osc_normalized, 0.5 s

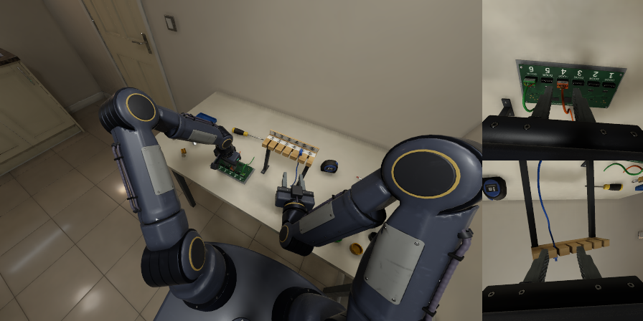R 430 -12 215, 96 20 -18, -20 98 0, 44. L 499 266 67, 20 -4 -98, 18 98 0, 31. Camera 43 30 734, 58 23 -78, 37 -93 0

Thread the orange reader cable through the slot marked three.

[0.002, -0.001, 0.001, 0.000, 0.000, 0.000, 0.20, 0.051, -0.004, -0.186, 0.000, 0.000, 0.000, 0.44]
